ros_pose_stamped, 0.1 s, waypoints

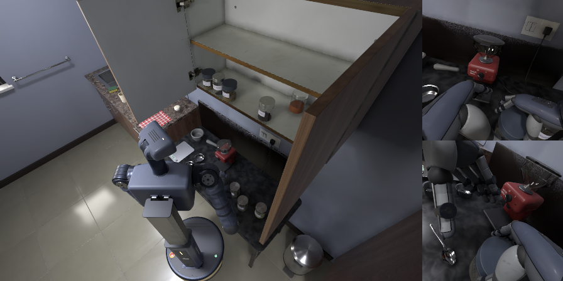R 326 -242 93, 7 21 -98, 99 -9 5, 82, tips 15 0 124, 21 98 127, 4 98 126, -13 98 122, -28 96 107. L 349 -181 174, -24 -70 -67, -95 33 0, 96, tips 15 12 123, 21 -106 124, 4 -106 125, -13 -107 122, -28 -104 102. Camera -476 -331 1513, 65 9 -75, 4 -100 -8
right_pose: {position: {x: 0.3264, y: -0.2419, z: 0.0934}, orientation: {x: -0.730, y: -0.674, z: -0.097, w: 0.054}}
right_gripper: {position: 0.0824}
right_thumb: {thumb_x: 0.0147, thumb_y: 0.0004, thumb_z: 0.1240}
right_index: {index_x: 0.0214, index_y: 0.0980, index_z: 0.1266}
right_middle: {middle_x: 0.0039, middle_y: 0.0975, middle_z: 0.1256}
right_ring: {ring_x: -0.0127, ring_y: 0.0979, ring_z: 0.1217}
right_little: {little_x: -0.0278, little_y: 0.0961, little_z: 0.1066}
left_pose: {position: {x: 0.3494, y: -0.1814, z: 0.1744}, orientation: {x: 0.532, y: -0.744, z: 0.234, w: 0.329}}
left_gripper: {position: 0.0960}
left_thumb: {thumb_x: 0.0150, thumb_y: 0.0120, thumb_z: 0.1231}
left_index: {index_x: 0.0211, index_y: -0.1057, index_z: 0.1242}
left_middle: {middle_x: 0.0040, middle_y: -0.1062, middle_z: 0.1253}
left_ring: {ring_x: -0.0126, ring_y: -0.1069, ring_z: 0.1215}
left_little: {little_x: -0.0282, little_y: -0.1044, little_z: 0.1022}

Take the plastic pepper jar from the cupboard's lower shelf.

right_pose: {position: {x: 0.3255, y: -0.2451, z: 0.1103}, orientation: {x: -0.730, y: -0.674, z: -0.097, w: 0.054}}
right_gripper: {position: 0.0960}
right_thumb: {thumb_x: 0.0157, thumb_y: -0.0166, thumb_z: 0.1220}
right_index: {index_x: 0.0204, index_y: 0.1060, index_z: 0.1246}
right_middle: {middle_x: 0.0039, middle_y: 0.1061, middle_z: 0.1256}
right_ring: {ring_x: -0.0127, ring_y: 0.1050, ring_z: 0.1217}
right_little: {little_x: -0.0269, little_y: 0.1028, little_z: 0.1031}
left_pose: {position: {x: 0.3493, y: -0.1814, z: 0.1745}, orientation: {x: 0.532, y: -0.744, z: 0.234, w: 0.329}}
